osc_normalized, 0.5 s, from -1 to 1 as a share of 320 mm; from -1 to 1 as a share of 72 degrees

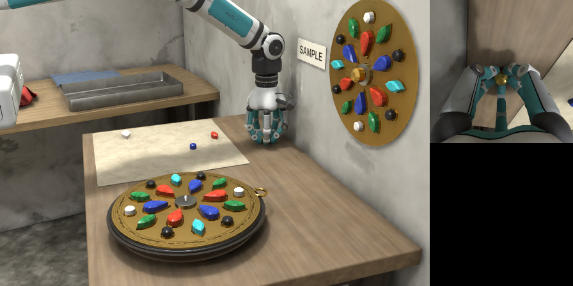R 755 117 14, 0 0 -100, -75 66 0, 23, tips 0 -19 147, 18 -5 147, 11 16 147, -12 16 147, -19 -6 146. Base. Camera 258 -916 470, 30 88 -38, 94 -33 -3

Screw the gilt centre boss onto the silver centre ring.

[-0.142, -0.138, 0.125, 0.000, 0.000, 0.000, 0.90, 0.000, 0.004, -0.002, -0.005, 0.000, -0.002, -0.003, -0.003, -0.002, 0.001, -0.002, -0.002, 0.005, 0.004, -0.003, 0.000, 0.000, 0.000]
